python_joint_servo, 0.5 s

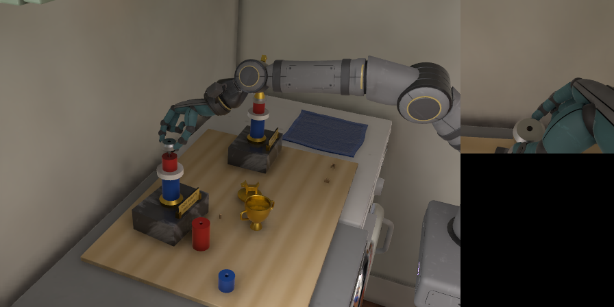R joints -24 45 -22 56 37 33 26, 707 195 217, 21 59 -78, 94 -34 0, 20, tips 13 17 104, 12 61 105, 5 37 57. Torso joints 535. Base. Camera 281 936 702, 31 -80 -52, -92 -39 4
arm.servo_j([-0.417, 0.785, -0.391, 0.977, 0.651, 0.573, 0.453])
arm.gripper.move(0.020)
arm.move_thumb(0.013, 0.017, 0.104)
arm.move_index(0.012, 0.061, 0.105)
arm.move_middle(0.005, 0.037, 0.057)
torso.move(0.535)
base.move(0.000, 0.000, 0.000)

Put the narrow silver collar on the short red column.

arm.servo_j([-0.404, 0.785, -0.351, 1.042, 0.677, 0.504, 0.402])
arm.gripper.move(0.005)
arm.move_thumb(0.013, 0.021, 0.104)
arm.move_index(0.013, 0.058, 0.104)
